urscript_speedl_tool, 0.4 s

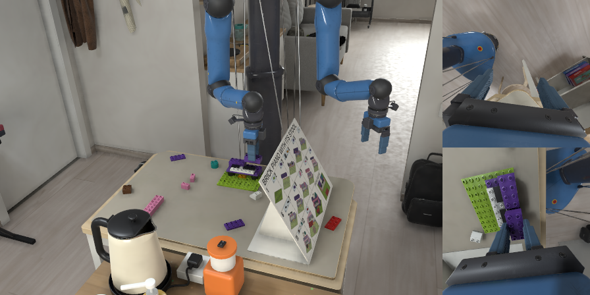R 78 842 1430, -1 100 0, 35 0 94, 30. L 530 813 1419, 0 100 0, 34 -1 -94, 94. Base. Camera 938, -3 49 87, 100 6 0

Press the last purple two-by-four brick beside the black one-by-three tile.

speedl(in_tool([-0.003, -0.003, 0.018, 0.00, 0.00, 0.00]), a=5) # right
rq_move(254) # right
speedl(in_tool([0.000, 0.000, 0.000, 0.00, 0.00, 0.00]), a=5) # left
rq_move(0) # left
set_base([0.000, 0.000, 0.000])
